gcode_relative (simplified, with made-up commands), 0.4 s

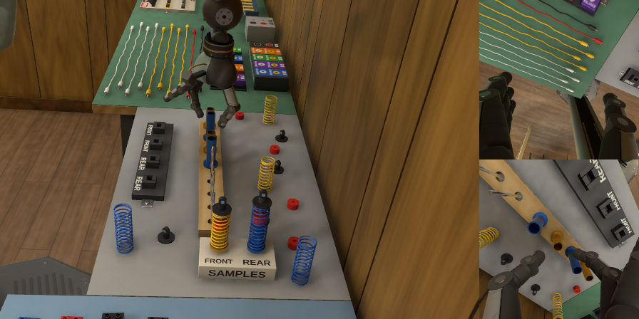R 482 -173 934, -3 5 -100, -58 81 6, 40, tips 0 -30 145, 23 103 129, 0 27 147, -23 103 129. L 445 275 1080, 0 0 -100, 0 -100 0, 126, tips 0 76 145, 23 -74 147, 0 -74 147, -23 -74 147. Base. Camera 153 -1054 1451, 35 76 -55, 93 -37 8

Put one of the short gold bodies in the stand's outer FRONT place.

T1 G91 G1 X2.5 Y2.7 Z-33.9 A0.0 B0.0 C0.0 S28.3
T1 M100 (thumb) 0.0 5.7 0.6
T1 M100 (middle) 0.0 -7.4 -0.4
